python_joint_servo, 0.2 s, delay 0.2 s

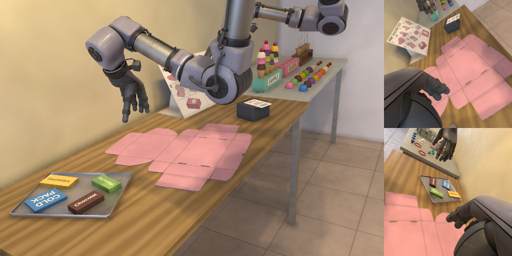R joints -8 40 118 68 -74 -45, 392 -309 1091, 2 4 -100, 47 88 5, 96, tips 15 -12 123, 26 105 124, 5 106 125, -16 106 122, -40 102 103. L joints 8 -7 108 24 -105 -67, 427 159 1061, -2 10 -99, -25 96 10, 96, tips 15 12 123, 26 -105 124, 5 -106 125, -16 -106 122, -40 -102 103. Torso joints 704. Base. Camera -241 867 1387, 52 -77 -37, -84 -53 -6
right.servo_j([-0.147, 0.692, 2.064, 1.186, -1.296, -0.778])
right.gripper.move(0.096)
right.move_thumb(0.015, -0.012, 0.123)
right.move_index(0.026, 0.105, 0.124)
right.move_middle(0.005, 0.106, 0.125)
right.move_ring(-0.016, 0.106, 0.122)
right.move_little(-0.040, 0.102, 0.103)
left.servo_j([0.133, -0.119, 1.878, 0.420, -1.835, -1.166])
left.gripper.move(0.096)
left.move_thumb(0.015, 0.012, 0.123)
left.move_index(0.026, -0.105, 0.124)
left.move_middle(0.005, -0.106, 0.125)
left.move_ring(-0.016, -0.106, 0.122)
left.move_little(-0.040, -0.102, 0.103)
torso.move(0.704)
base.move(0.000, 0.000, 0.000)

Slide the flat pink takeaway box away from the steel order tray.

right.servo_j([-0.151, 0.699, 2.065, 1.191, -1.291, -0.778])
left.servo_j([0.131, -0.123, 1.878, 0.417, -1.834, -1.168])
base.move(-0.007, -0.013, 0.000)
